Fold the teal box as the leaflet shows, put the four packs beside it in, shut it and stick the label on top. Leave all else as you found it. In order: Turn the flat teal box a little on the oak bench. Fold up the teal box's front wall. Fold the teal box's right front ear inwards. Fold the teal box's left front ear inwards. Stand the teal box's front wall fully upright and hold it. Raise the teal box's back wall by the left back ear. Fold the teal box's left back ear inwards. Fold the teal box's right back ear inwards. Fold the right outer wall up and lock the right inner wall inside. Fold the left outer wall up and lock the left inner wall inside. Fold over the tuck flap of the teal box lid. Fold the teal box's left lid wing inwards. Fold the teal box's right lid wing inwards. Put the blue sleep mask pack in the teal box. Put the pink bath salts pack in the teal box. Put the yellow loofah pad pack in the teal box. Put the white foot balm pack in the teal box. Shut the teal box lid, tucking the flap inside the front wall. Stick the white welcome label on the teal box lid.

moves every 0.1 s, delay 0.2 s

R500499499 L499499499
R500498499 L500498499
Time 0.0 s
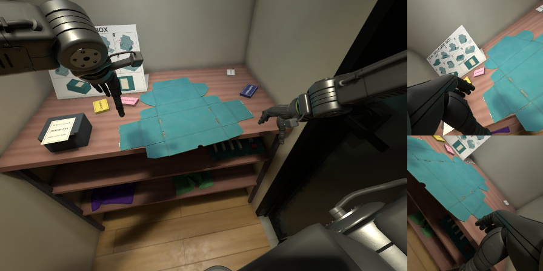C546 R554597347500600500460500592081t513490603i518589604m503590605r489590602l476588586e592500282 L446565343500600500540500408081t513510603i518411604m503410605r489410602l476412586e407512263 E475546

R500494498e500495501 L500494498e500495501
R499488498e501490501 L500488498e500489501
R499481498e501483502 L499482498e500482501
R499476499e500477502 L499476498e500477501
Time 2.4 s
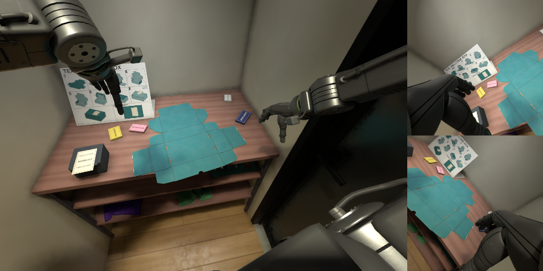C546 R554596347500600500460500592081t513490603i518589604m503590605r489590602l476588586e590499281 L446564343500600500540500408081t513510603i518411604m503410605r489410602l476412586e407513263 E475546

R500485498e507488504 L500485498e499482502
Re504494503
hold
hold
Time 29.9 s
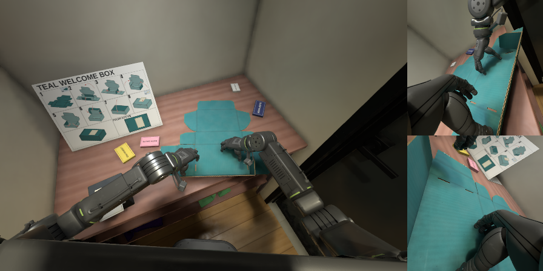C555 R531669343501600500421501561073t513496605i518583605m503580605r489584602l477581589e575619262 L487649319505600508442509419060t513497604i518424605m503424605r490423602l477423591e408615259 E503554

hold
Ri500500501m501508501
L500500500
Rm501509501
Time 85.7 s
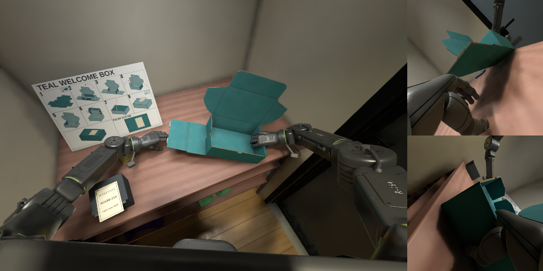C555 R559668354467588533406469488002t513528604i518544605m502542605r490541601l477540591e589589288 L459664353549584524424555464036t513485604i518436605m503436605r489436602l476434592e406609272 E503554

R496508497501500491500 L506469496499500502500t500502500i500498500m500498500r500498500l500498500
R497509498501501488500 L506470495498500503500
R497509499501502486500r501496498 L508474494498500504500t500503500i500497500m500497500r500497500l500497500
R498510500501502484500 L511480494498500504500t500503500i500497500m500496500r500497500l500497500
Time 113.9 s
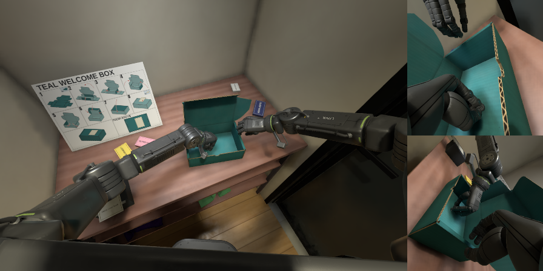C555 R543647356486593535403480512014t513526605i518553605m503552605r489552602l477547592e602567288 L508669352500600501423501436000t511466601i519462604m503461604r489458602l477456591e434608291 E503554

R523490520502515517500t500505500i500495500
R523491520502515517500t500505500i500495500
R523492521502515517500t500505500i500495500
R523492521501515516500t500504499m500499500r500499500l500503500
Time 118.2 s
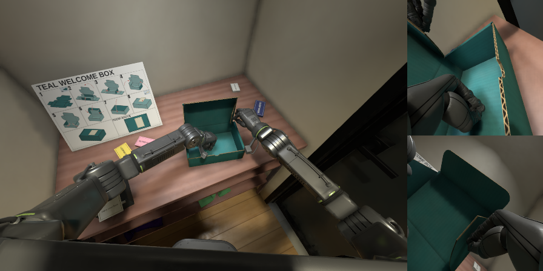C555 R532633366469571563469430564000t511536604i518542605m503545605r489542602l477544592e591611259 L508669352500600501424501436000t510467600i519463604m503462603r489458602l477456591e434608291 E503554

R480503521i500500499 Lm499496502
hold
hold
Ri501500500
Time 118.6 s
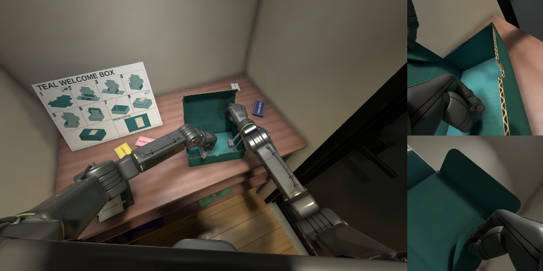C555 R525633374475568569477427564000t511536604i518541605m503544604r489542602l477544592e572620260 L508669352500600501423501436000t510467600i519462604m503461604r489458602l477456591e434608291 E503554

hold
R499501497t501504499i500501500m500501501r500501500 Li501496501
R504500480496498498500t501493502i501510503m500510503r499510502l497509502
R510500459492496496500t500473502i503528503m499522503r499528503l496523502 L497509498
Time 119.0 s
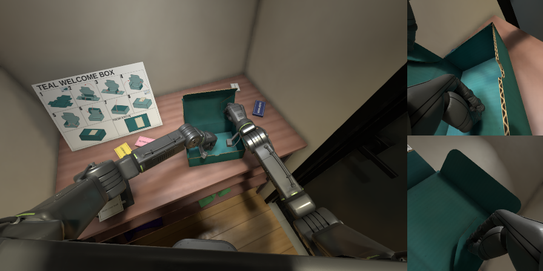C555 R525633374476568569478427564000t511535604i519541605m503544604r489542602l477544592e570620261 L508669352500600501423501436000t510467600i519462604m503461604r489458602l477456591e434608291 E503554

R514499444490494494500t501461500i503537501m499536500r499537500l499531498
R516499439489492494500t501467499i500537498m501528499r501528498l502528494 Lt500499501i501497502m500497502
R522499441488492494500i499526496m501517498
R529500448487492494500i497514496r501506498l502508497 L497507498i500498501
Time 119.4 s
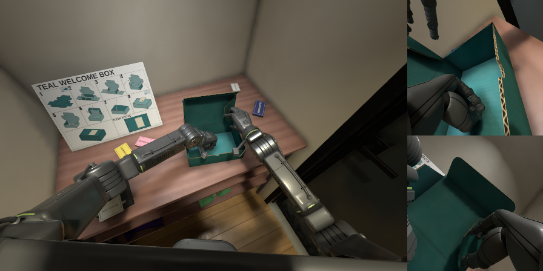C555 R528633360476574562471433569052t512506606i521568609m502573607r488573604l474571593e578620253 L508669352500600501423501436000t510466600i519462604m503461604r489458602l477456591e434608291 E503554

R542500468487492494500t500499499i498502499l501503499 L497495498
R552500490487492493500i499498500r500502500 L497481498500499500500l500500501
R558501511488492493500t500501500i500497500 L498468499502493498500t499509502i502491503m499490503r499491502l498493502e486496499
R558502523488492494500 L499461498505487496500t499526503i502476504m498474503r499478502l498480502
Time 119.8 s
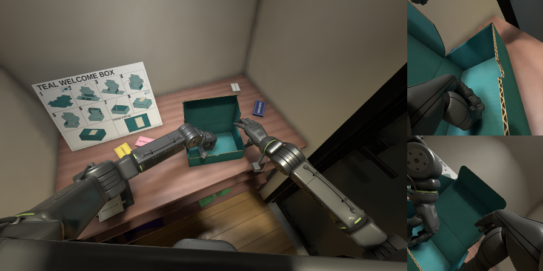C555 R537634344476583550462444574077t512495604i518586605m503583606r489583602l476583588e598611244 L508668352500600501423500436000t510466601i519460605m503459605r489458602l477456591e434608291 E503554

R548508536488493494500 L499461496507483495500t500536501i500467502m500466500r498465500l500468498
R537512545489495494500 L497463495509481494500t501529500i499469499m501475499r500472498l502476498
R521509536492497496500 L495465491509481494500t502516499i498480498m502484498r502484498l501483496
R509503520 L492467486509480494500i499488497m501493498r502493498l501492497
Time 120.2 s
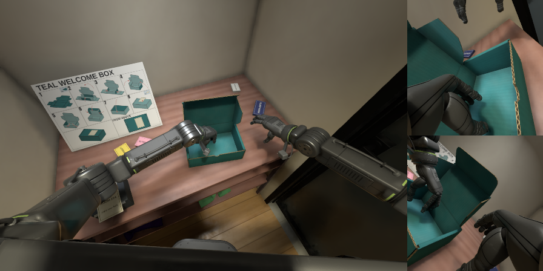C555 R557637351479592533449460577075t512495604i518583605m503583605r489584602l477583588e614588255 L507655351504600506434507425049t510494604i520435609m502430608r488430604l475430593e428608289 E503554

L490471479509480494500t501501500i499494498
R500498499500500499500 L488475475508481494500i499496498
L491484481506487496500i499496498
R498499499 L494492490503493498500i500496498
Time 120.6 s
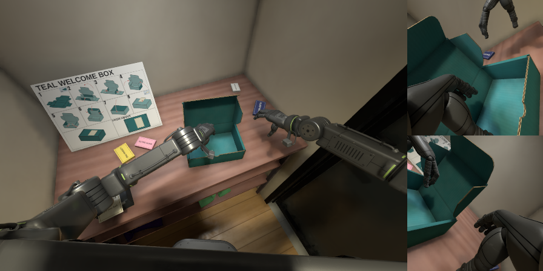C555 R561639358480594528447466578075t512496604i518583605m503583605r489584602l477583588e613582265 L505645346508598518454520414070t511503603i518422607m503420605r489419602l477420590e426613280 E503554

Lt501499501i500496498
Li500497498
Li500497498
Li500497498
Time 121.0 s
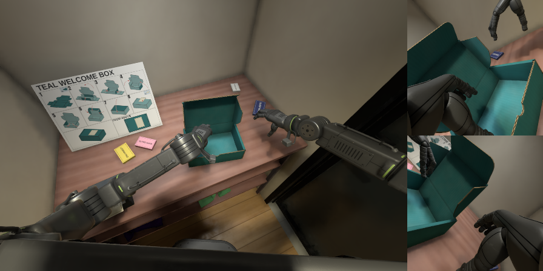C555 R561639358481594528447466578075t512496604i518583605m503583605r489584602l477583588e613582265 L503642343509597522462524411070t512503604i518422607m503419605r490419602l477420590e425616275 E503554

Li500496498
Li500496498
R499499498 L499499498i500496498
L498499497i500496498
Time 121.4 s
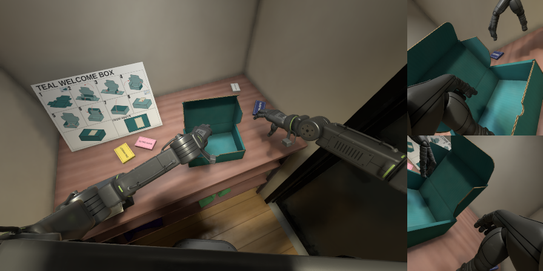C555 R561639358481594528447466578075t512496604i518583605m503583605r489584602l477583588e613582265 L503642343509597522462524411069t512502604i517423607m503419605r490419602l477420590e425616275 E503554

Li500497498
Li501497498
L499499499i501497498
Li500496498
Li500496498
Re499503499 Li500496498
R498499499e496514495 Li500496498
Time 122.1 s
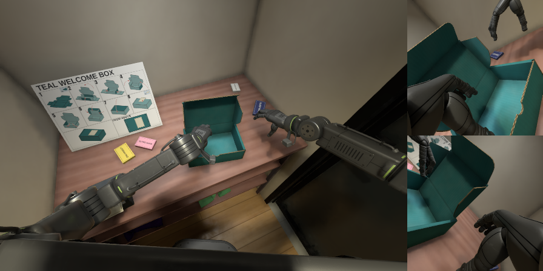C555 R561638358481594528447466578075t512496604i518583605m503583605r489584602l477583588e613582265 L503641342509597522462524411069t512502604i518423607m503419605r490419602l477420590e424616275 E503554

Re491526490 Li500496498
Re487534487 Li500497498
Re483537486 Li500497498
Re479539486 Li500497498
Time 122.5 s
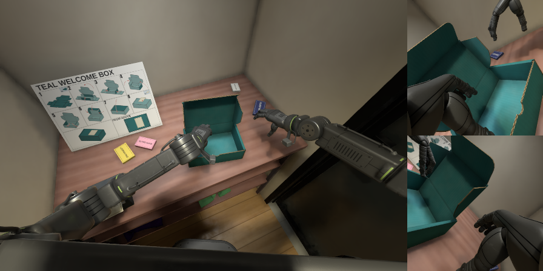C555 R561638358481594528447466578075t512496604i518583605m503583605r489584602l477583588e612585263 L503641342509597522462524411069t512502604i517422607m503419605r490419602l477420590e424616275 E503554

R500499499e474540487 Li501496498
Re468540488 Li501496498
Re463540490 Li500496498
Re458538493 Li500496498
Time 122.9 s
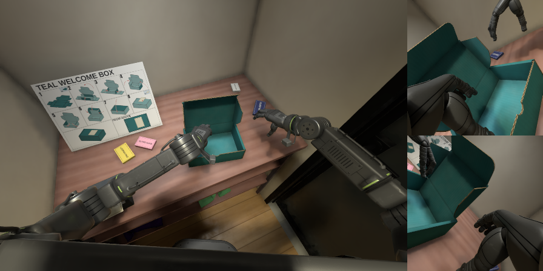C555 R561638358481594528447466577075t512496604i518583605m503583605r489584602l477583588e606598259 L503641342509597522462524411069t512502604i517423607m503419605r490419602l477420590e424616275 E503554

Re453536496 Li500496498
Re448533499 Li500497498
Re445528503 Li500497498
Re457519504 Li500497498
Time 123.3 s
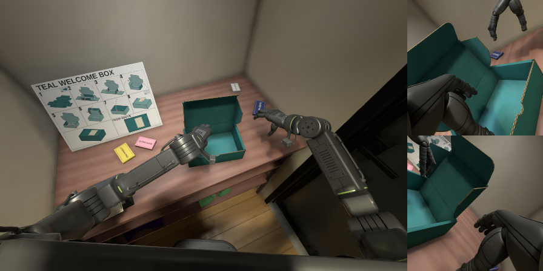C555 R561638358480594528447466577075t512496604i518583605m503583605r489584602l477583588e592612256 L503641342509597522462524411069t512502604i517422607m503419605r490419602l477420590e424616275 E503554

R499500499 Li500496498
Li501496498
Li501496498
Li500496498
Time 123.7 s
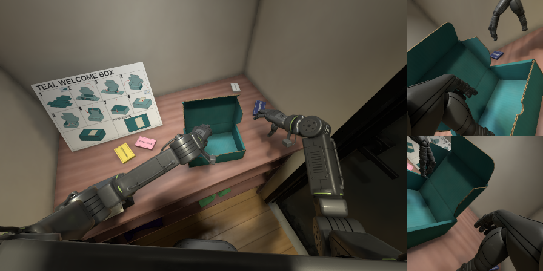C555 R561638358480594528447466578075t512496604i518583605m503583605r489584602l477583588e578619257 L503641342509597522462524411069t512502604i517423607m503419605r490419602l477420590e425616275 E503554

Li500497498
Li500497498
R500498498 Li500497498
R501498497500501500500 L500500498i500496498 B500499502
R502499496 L501500498500501500500i500496498 B501497505
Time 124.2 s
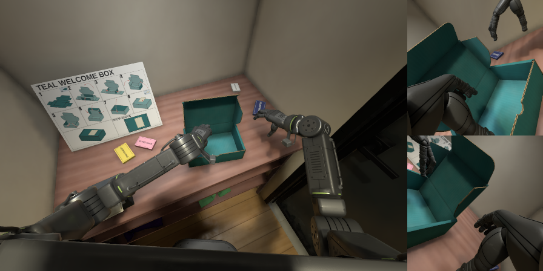C555 R561638358481594528447466578075t512496604i518583605m503583605r489584602l477583588e577619257 L503641342509597522462524411069t512502604i517423607m503419605r490419602l477420590e424616275 E503554

R503500494500502500500 L502499497500502500500i500496498 B502495508
R504500493500502500500 L504499498500502500500i500496498 B502494509
R505500491500503500500 L504499497500503500500i501496498 B502493511
R506499489500503500500 L504499496500503500500i501496498 B502492513
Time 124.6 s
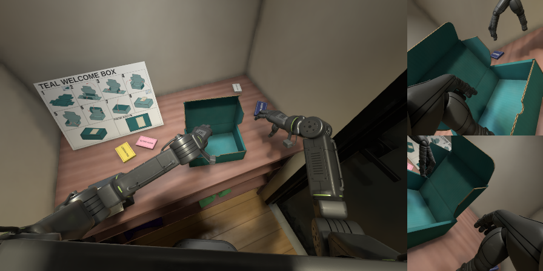C555 R562638357481594528448466578075t512496604i518583605m503583605r489584602l477583588e578620256 L504641342509597522461524411069t512502604i517422607m503419605r490419602l477420590e425616275 E503554

R506499488500504500500 L504499495500504500500i500497498 B503491515
R507499487500504500500 L505500495500504500500i500497498 B503491517
R508499486500505500500 L506500495500505500500i500497498 B504490518
R508500484500505500500 L506500495500505499500i500496498 B504488519
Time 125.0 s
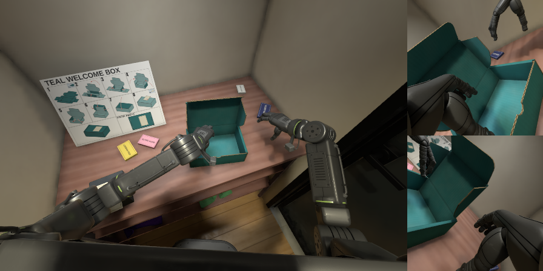C555 R564638354482594529451466581075t512496604i518583605m503583605r489584602l477583588e578621251 L505641341510597522457524413069t512502604i517422607m503419605r490419602l477420590e424616276 E503554

R508499483500505500500 L506499494500505499500i500496498 B504487521
R509500482500505500500 L507499494500505500500i500496498 B504487522
R509500481500505500500 L507499493500506500500i500496498 B504487522
R508500481500506500500 L507499493500506500500i501497498 B505486523
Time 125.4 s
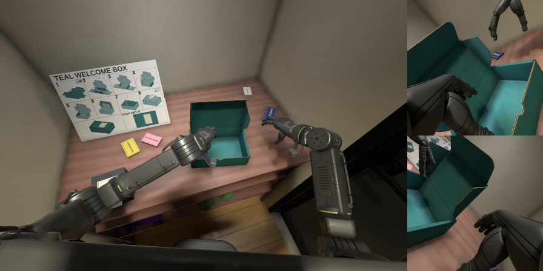C555 R567638348484594530456466583075t512496604i518583605m503583605r489584602l477583588e578622245 L507641339512597521452524415069t512502604i517422607m503419605r490419602l477420590e424616276 E503554

R508499480500506500500e495504480 L506500493500506500500i501497498 B505486524
R507499480500506500500 L507500493500506500500i500497498 B505486524
R507499480500506500500 L506500492500506500500i500496498 B504486523
R507499480500506500500 L506499492500506500500i500496498 B504486523
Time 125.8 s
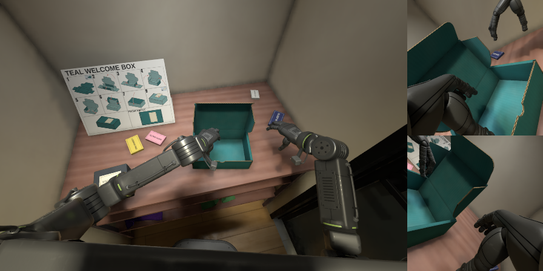C555 R570638342486594531462466586075t512496604i518583605m503583605r489584602l477583588e577623238 L510641337513597520446524419069t512502604i518423607m503419605r490419602l477420590e424615277 E503554

R507500480500506500500 L506499492500506500500i500496498 B504487523
R506500480500506500500 L506499492500506499500i500496498 B505487522
R505500481500505500500 L505499493500506500500i500496498 B505487521
R504499482500505500500 L505499494500505500500i500497498 B504488520
